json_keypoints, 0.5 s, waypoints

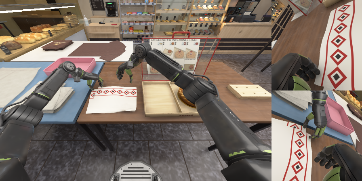R 572 70 120, 1 1 -100, 42 91 1, 64, tips 15 7 125, 21 86 125, 4 86 125, -13 86 122, -28 89 109. L 610 293 18, 2 0 -100, -58 81 -1, 46, tips 15 -16 124, 21 -78 125, 4 -77 125, -12 -78 122, -28 -80 110. Base. Camera 106 2 480, 71 0 -70, 0 -100 0
{"right": {"points": [571.3, 68.9, 239.6, 554.3, 31.6, 119.2, 589.7, 108.1, 120.0], "thumb": [15.0, 6.8, 124.6], "index": [21.2, 86.0, 125.1], "middle": [3.7, 86.1, 125.2], "ring": [-12.6, 86.3, 122.1], "little": [-27.5, 88.6, 109.0]}, "left": {"points": [608.1, 292.7, 137.9, 591.0, 319.6, 17.5, 629.7, 265.7, 18.3], "thumb": [15.2, -15.9, 124.1], "index": [20.9, -77.5, 125.4], "middle": [3.9, -77.2, 125.5], "ring": [-12.2, -77.8, 121.8], "little": [-27.5, -79.8, 109.5]}, "base": [0.0, 0.0, 0.000]}

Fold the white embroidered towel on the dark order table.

{"right": {"points": [571.8, 68.6, 239.4, 554.3, 31.5, 119.0, 590.0, 108.2, 119.9], "thumb": [15.0, 6.9, 124.6], "index": [21.2, 86.2, 125.1], "middle": [3.7, 86.9, 125.2], "ring": [-12.6, 86.4, 122.1], "little": [-27.4, 88.6, 109.0]}, "left": {"points": [611.2, 289.6, 134.0, 597.0, 310.7, 13.6, 628.1, 266.4, 14.3], "thumb": [15.7, -26.4, 123.1], "index": [20.9, -70.2, 124.9], "middle": [3.9, -71.1, 125.0], "ring": [-12.1, -71.1, 121.9], "little": [-27.6, -72.6, 109.5]}, "base": [0.1, 0.2, 0.000]}
